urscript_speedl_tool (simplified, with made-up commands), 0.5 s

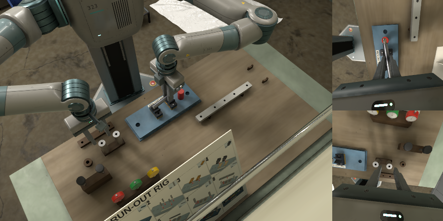R -258 836 383, 0 100 0, -81 0 -59, 45. L -23 865 564, 0 100 1, 65 0 -76, 16. Base. Camera 977, -3 87 50, 100 4 0

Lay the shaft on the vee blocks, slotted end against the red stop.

right: speedl(in_tool([0.000, 0.000, 0.000, 0.00, 0.00, 0.00]), a=5)
right: rq_move(166)
left: speedl(in_tool([-0.028, -0.008, 0.044, -0.01, 0.01, 0.10]), a=5)
left: rq_move(239)
set_base([0.000, 0.000, 0.000])
